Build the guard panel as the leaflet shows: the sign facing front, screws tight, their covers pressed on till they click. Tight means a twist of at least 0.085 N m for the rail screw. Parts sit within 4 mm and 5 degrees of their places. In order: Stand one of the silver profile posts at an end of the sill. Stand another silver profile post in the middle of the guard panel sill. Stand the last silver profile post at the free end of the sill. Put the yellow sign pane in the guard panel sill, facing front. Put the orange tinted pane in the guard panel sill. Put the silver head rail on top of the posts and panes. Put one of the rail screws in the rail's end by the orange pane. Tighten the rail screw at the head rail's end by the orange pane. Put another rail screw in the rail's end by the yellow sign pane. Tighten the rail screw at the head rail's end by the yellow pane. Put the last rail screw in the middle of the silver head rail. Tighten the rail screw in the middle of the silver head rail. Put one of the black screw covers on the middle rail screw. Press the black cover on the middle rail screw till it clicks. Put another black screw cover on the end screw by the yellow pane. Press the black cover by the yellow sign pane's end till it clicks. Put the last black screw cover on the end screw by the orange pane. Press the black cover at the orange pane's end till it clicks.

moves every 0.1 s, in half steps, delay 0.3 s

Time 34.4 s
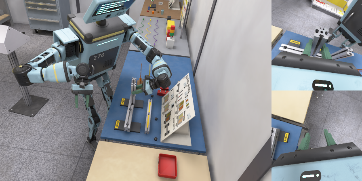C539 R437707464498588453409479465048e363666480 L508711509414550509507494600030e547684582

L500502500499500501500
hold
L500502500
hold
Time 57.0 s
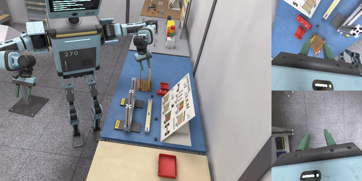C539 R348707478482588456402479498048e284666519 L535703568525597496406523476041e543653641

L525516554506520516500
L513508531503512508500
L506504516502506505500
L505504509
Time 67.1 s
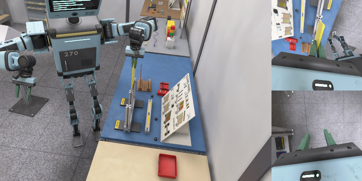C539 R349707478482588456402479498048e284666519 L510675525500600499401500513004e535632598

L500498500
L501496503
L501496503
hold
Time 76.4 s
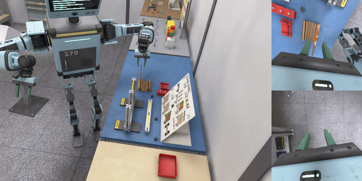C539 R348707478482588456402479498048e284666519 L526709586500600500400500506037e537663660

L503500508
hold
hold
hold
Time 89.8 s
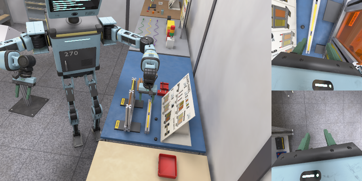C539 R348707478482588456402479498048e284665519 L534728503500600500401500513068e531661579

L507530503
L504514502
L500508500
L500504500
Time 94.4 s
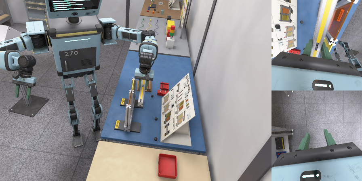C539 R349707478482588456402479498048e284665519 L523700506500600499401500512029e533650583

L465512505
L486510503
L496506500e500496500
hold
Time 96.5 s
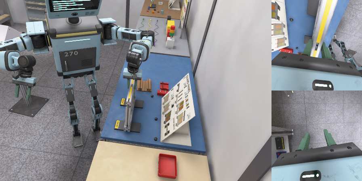C539 R349707478482588456402479498048e284666519 L508703507500600499401500511029e532650581

L500510500
L500510500
L500508500
L499508502
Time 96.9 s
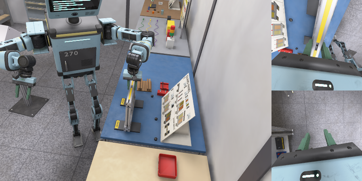C539 R349707478482588456402479498048e284666519 L508705507500600499401500511029e532651581

L499506502
L500504500
hold
hold
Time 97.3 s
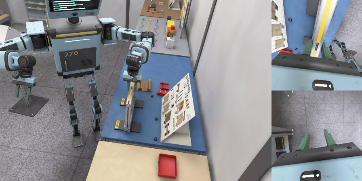C539 R349707478482588456402479498048e284666519 L508707507500600499401500511029e532653581

L500502500
L500500500500498500527
hold
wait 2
R500496500
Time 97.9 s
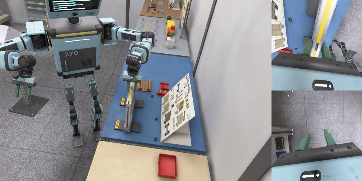C539 R348707478482588456402479498048e284666519 L508707507500600500401500511038e532653581

R500484500 L500494500
R500464500 L500484500
R500436500 L500470500
R500412500 L501462503
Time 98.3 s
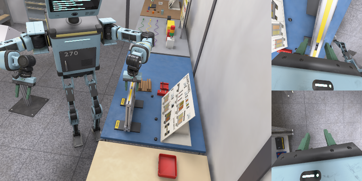C539 R348707478482588456402479498048e284666519 L508707507500600500401500511056e532653581

R501402503 L504456506
R501404503e515468485 L512456514502500496500e501474509
R500424500e513466490 L527468529504498491500e509476521
R500452500e507472494 L543482546505496487500e516484535
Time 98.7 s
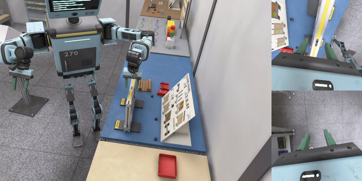C539 R348692478482588456402479499048e285662517 L508700508500600499401500511056e532650581

R500480500 L561502567510494482500e525496549
R500492500 L572510580509492478500e529498564
L582520589511492474500
L584518590509492473500
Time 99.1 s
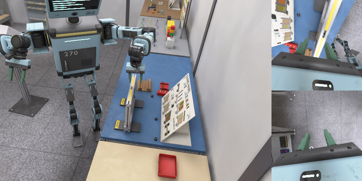C539 R348678478482588456402479498048e288656515 L515694515507600502401507509056e534646586

L583520591509492473500
L583522591509492473500
L583520591509492473500
L581520591510492472500e512516575
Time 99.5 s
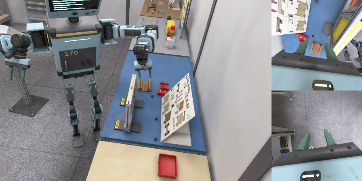C539 R348677478482588456402479499048e288655515 L533698534525596510403525504056e540647601

L581520591510494472500e508514575
L581518591509494473500e504520578
L574514583506494476500e500522572
L560514569505494478500
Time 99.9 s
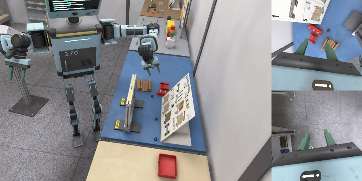C539 R348677478482588456402479499048e288656515 L551703554544588518410544501056e544651618

L543510546504496484500
L527506529504498491500
L513502514
hold
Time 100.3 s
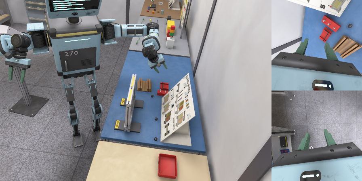C539 R348677478482588456402479499048e288656515 L565706571557579524419559499056e544656633

hold
L500500500
hold
B502500505
B505501513
B509502523
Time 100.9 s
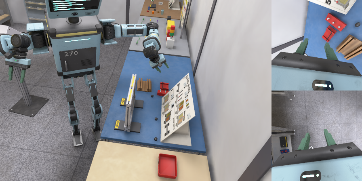C539 R348677478482588456402479499048e288656515 L568707573559577525421561500056e544657636

B513503532
B516504541
B519505549
B521506556
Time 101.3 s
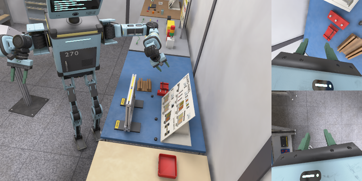C539 R354677475483588456402479495048e293656509 L570706578558577527421561497056e544657640

B524506563
B526507568
B528507573
B529508577
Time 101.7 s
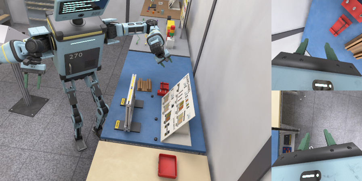C539 R379677463490588454404479481048e313656489 L578706597554577535422561486056e543657654

B530508580
B531509581
B531509581
B531509581
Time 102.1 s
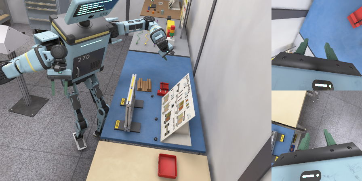C539 R420677453500588453410479461048e350656463 L585706626545577546427561469056e538657675

B530508579
B529508575
B527507571
B525507566
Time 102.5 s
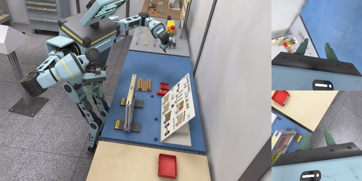C539 R467677452512588454423479440048e396656445 L585707661532577555437561452056e527657697

B523506561
B521505554
B518504547
B515504538
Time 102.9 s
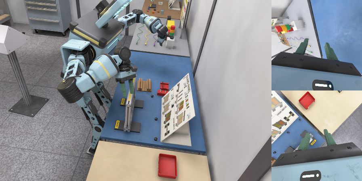C539 R508677461521588458438479425048e440656439 L577707691519577561449561439056e513657713

B511503529
B507502520
B504501511
hold
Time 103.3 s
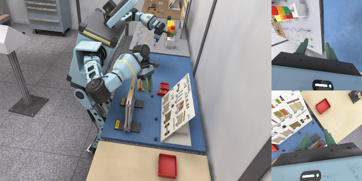C539 R533677472527588461449479416048e470656441 L569707709510577563458561433056e502657722

hold
hold
hold
hold
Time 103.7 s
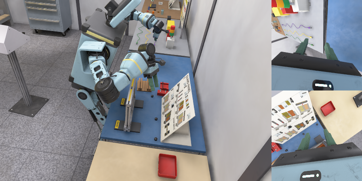C539 R540677476529588462453479415048e478656442 L566707714508577563461561431056e499657724

R508500513502504500493
R516500530504508500485e534488512
R531500555508512499500e555478521
R542500575512516497500e573468535
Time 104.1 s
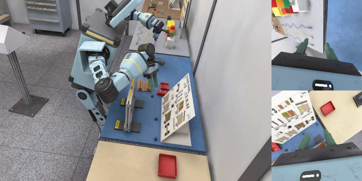C539 R539677476529588462453479415048e477656442 L566707714508577563461561431056e499657724

R552502596514522496500e587454550
R558500610516526498500e586430564
R563498615516528498500e582418577
R562498613516528496503e571420582
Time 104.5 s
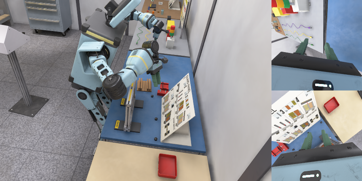C539 R545678487527590465445485418033e489651447 L566707714508577563461561431056e499657724

R560502613518528498500e571452586
R563498615518528498500e574478592
R563502615516528498500e573490600
R563504615516528498503
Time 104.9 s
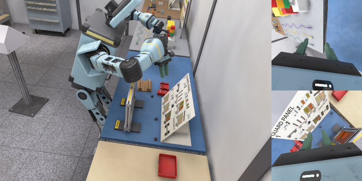C539 R559678511521593471429494430033e507636463 L566707714508577563461561431056e499657724

R558510610516528500494
R555518602516530500500
R545540585514530500500
R536566566514528500500
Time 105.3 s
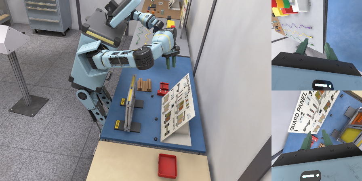C539 R572678536516596478415502447036e522632484 L566707714508577563461561431056e499657724

R525594543514528500500
R516614528512530503500
R511626521512530503500
R510630519512528503500
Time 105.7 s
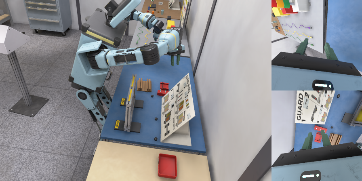C539 R582686555511598485406505467030e531637502 L566707714508577563461561431056e499657724

R508630519513528504500
R508624519513530504500
R508612517510526503500
R506596513508522503500
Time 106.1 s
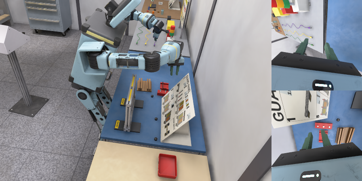C539 R585713561506599492401505490030e534652505 L566707714508577563461561431056e499657724

R505564509504516503500
R503538506502508502500
R500518502502504500500
R500510500
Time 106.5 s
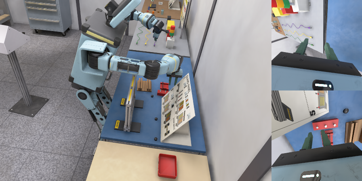C539 R586737564501600499401501510030e535667509 L566707714508577563461561431056e499657724

R500504500
hold
hold
R500500500
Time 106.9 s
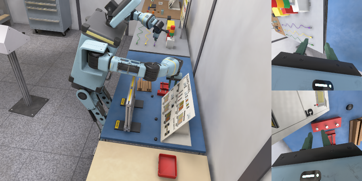C539 R586743565500600500401500515030e535671510 L566707714508577563461561431056e499657724

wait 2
R500510500500502500500
R500522500
R498536502
R500540502502500502500
R500534500
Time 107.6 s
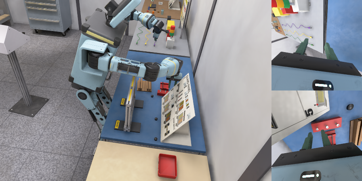C539 R586743565500600500401500515030e535671510 L566707714508577563461561431056e499657724

R500522500
R500512500500500498500
hold
hold
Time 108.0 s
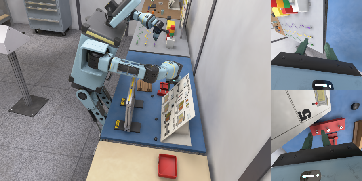C539 R586751565499600501401499516030e535676512 L566707714508577563461561431056e499657724

R500500500500500500470
hold
hold
hold
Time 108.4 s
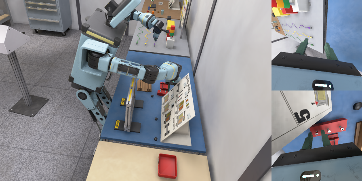C539 R586753565500600501401500516030e535677512 L566707714508577563461561431056e499657724

hold
hold
R500494500
R500488500
R500478500
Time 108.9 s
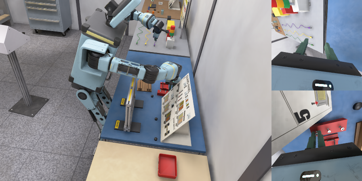C539 R586753565500600501401500516009e535677512 L566707714508577563461561431056e499657724

R500472500
R500464498
R496458499500496500500
R489454495500484502500
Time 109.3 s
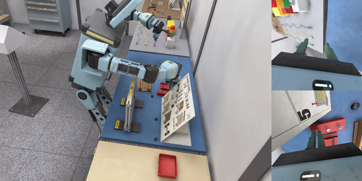C539 R586749565500600501401500516009e535675512 L566707714508577563461561431056e499657724

R482450488500470502500
R469446480500452500500
R460442473500436500500
R452440468498422502500
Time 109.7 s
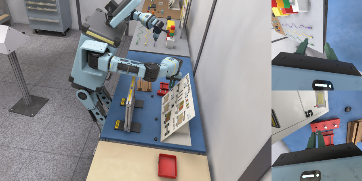C539 R585740564499600501400499507009e535670509 L566707714508577563461561431056e499657724

R445438466498414502500
R444436467500412500500
R445436464500410502500
R445436464498410502500
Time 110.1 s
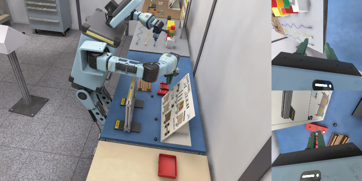C539 R576727558500600500409500458009e533663497 L566707714508577563461561431056e499657724

R445436466498410502500
R445436466498412502500
R445436464500412502500e468466454
R445436464500410502500
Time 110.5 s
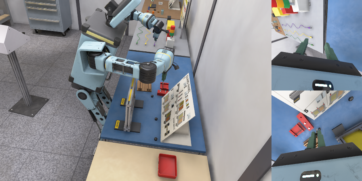C539 R564713551500600500456500410009e528656485 L566707714508577563461561431056e499657724

R445436464500410502500
R445436464498412502500
R447436466500414500500
R452444470500422502500
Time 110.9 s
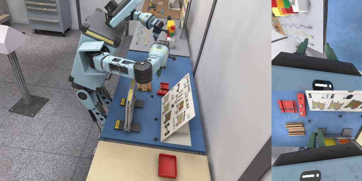C539 R552699543500600500521500402009e521649475 L566707714508577563461561431056e499657724

R459452475498434502500
R472466481498452502500
R482478488500468502500e487488490
R491488495500484500500
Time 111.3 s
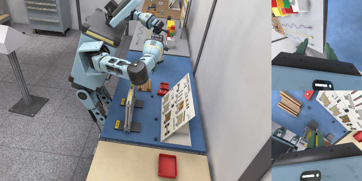C539 R541686536500600500573500432009e514645467 L566707714508577563461561431056e499657724

R496496500500496500500
hold
hold
B500500499
